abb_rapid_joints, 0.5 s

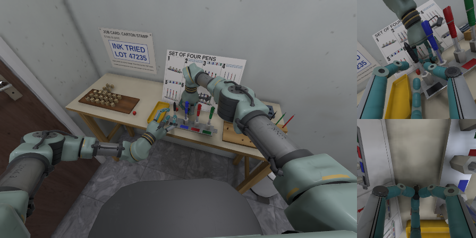R joints 79 0 -93 25 -121 95 47, 662 -91 24, 0 0 -100, -65 76 0, 10, tips 0 -13 131, 9 8 131, -13 4 132. L joints 63 31 -111 100 -39 -62 -128, 583 16 83, 82 -57 0, -57 -82 0, 37, tips 0 26 146, 24 -13 146, -24 -13 147. Torso joints 362. Base. Camera 106 -3 595, 66 -3 -75, -5 -100 0
T_ROB_R: MoveAbsJ [79.4,-0.3,-92.9,25.3,-120.6,94.6,47.3], vmax, fine, tool0;
T_ROB_R: g_MoveTo 10.0;
T_ROB_R: Set_thumb [0.0,-12.7,131.4];
T_ROB_R: Set_index [9.5,7.6,131.4];
T_ROB_R: Set_middle [-13.4,4.5,131.8];
T_ROB_L: MoveAbsJ [63.0,31.3,-111.1,100.5,-39.3,-61.9,-128.0], vmax, fine, tool0;
T_ROB_L: g_MoveTo 37.5;
T_ROB_L: Set_thumb [0.0,25.6,146.5];
T_ROB_L: Set_index [24.0,-12.7,146.2];
T_ROB_L: Set_middle [-24.1,-13.2,146.8];
Set_torso [362.4];
Set_base [0.0,0.0,0.0];

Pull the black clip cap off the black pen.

T_ROB_R: MoveAbsJ [78.8,-0.9,-92.8,24.0,-120.5,93.8,47.0], vmax, fine, tool0;
T_ROB_R: g_MoveTo 0.0;
T_ROB_R: Set_thumb [0.0,-3.8,125.3];
T_ROB_R: Set_index [-1.4,-1.7,121.9];
T_ROB_R: Set_middle [2.6,-1.2,120.2];
T_ROB_L: MoveAbsJ [62.5,32.5,-111.3,102.1,-39.9,-62.6,-128.2], vmax, fine, tool0;
T_ROB_L: g_MoveTo 36.3;
T_ROB_L: Set_index [23.7,-12.6,146.3];
T_ROB_L: Set_middle [-22.9,-13.2,146.8];
Set_base [0.0,0.1,0.0];
